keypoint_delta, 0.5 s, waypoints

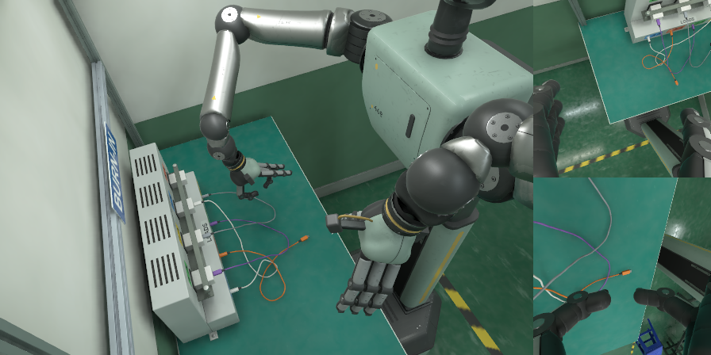R -104 913 710, 38 93 2, 82 -35 46, 22, tips 0 -21 129, 23 98 133, 0 19 131, -23 103 129. L 86 564 282, -36 93 6, 3 -5 100, 126, tips 0 76 145, 23 -74 147, 0 -74 147, -23 -74 147. Base. Camera 1110, -7 76 64, 100 10 0

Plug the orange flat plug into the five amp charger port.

R599482448454506483430526525t500499499i500505495m500501500r500500500 L501500501 B500500500
